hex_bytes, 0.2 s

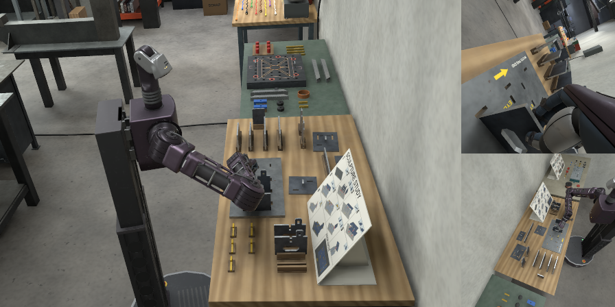R 7 1158 1538, 37 93 8, 2 -9 100, 5, tips 12 29 104, 21 47 105, 6 48 106, -9 33 51, -17 32 46. Base. Camera 1246, -4 56 83, 100 7 0

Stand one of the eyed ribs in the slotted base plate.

7FA7F37E1800800800B2D80978F8017F78747F37F08677F38027FE8297F1800812800800800
